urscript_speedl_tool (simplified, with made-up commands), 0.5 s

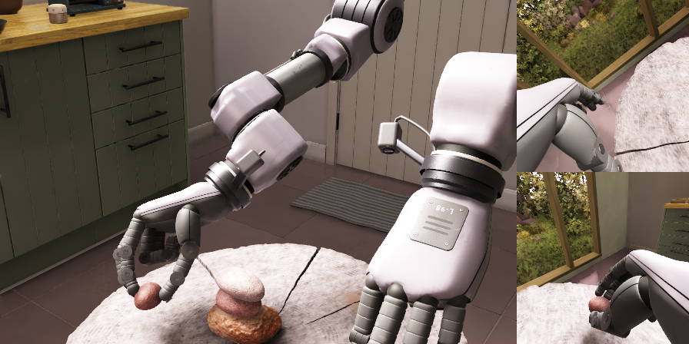R -127 393 598, -20 76 -62, -98 -11 18, 23, tips 15 27 124, 22 64 125, 5 66 126, -12 41 59, -27 39 54. L 115 335 415, 0 100 0, 60 0 80, 96, tips 15 12 123, 26 -105 124, 5 -106 125, -16 -106 122, -40 -102 103. Camera 1253, 0 39 92, 100 0 0

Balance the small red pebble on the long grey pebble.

right: speedl(in_tool([0.047, -0.121, -0.127, 0.03, 0.01, 0.04]), a=5)
right: rq_move(233)
right: set_thumb([0.000, 0.000, 0.000])
right: set_index([0.000, 0.000, 0.000])
right: set_middle([0.000, 0.000, 0.000])
right: set_ring([0.000, 0.000, 0.000])
right: set_little([0.000, 0.000, 0.000])
left: speedl(in_tool([0.000, 0.000, 0.000, 0.00, 0.00, 0.00]), a=5)
left: rq_move(0)
left: set_thumb([0.000, 0.000, 0.000])
left: set_index([0.000, 0.000, 0.000])
left: set_middle([0.000, 0.000, 0.000])
left: set_ring([0.000, 0.000, 0.000])
left: set_little([0.000, 0.000, 0.000])
